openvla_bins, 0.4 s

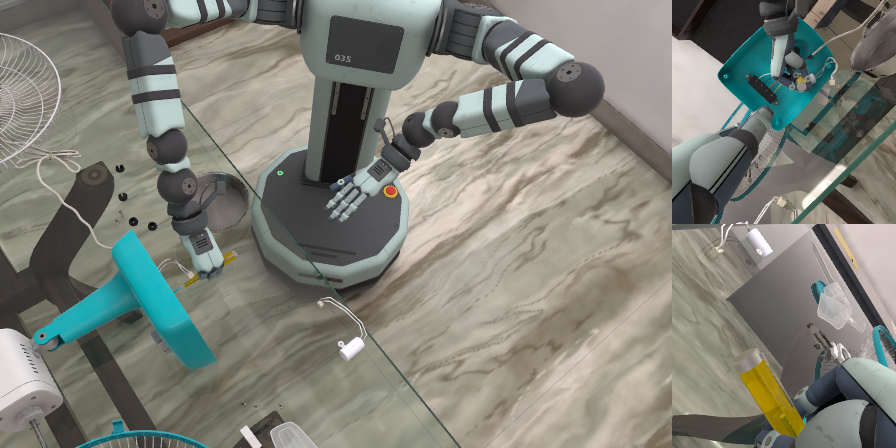R -245 96 1169, -15 56 81, 55 73 -41, 0, tips 14 35 103, 14 42 104, 5 38 51, -9 36 47. L 38 -42 1232, -31 64 70, 66 -38 65, 24, tips 47 -87 62, 23 -122 80, 4 -126 89, -15 -121 82. Camera 1133, 11 -50 -86

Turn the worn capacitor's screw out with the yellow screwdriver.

127 126 130 177 98 146 0 128 128 128 128 128 128 128 128 128 128 128 128 128 128 128 128 128 128 76 128 128 128 128 128 128 128 126 126 128 128 128
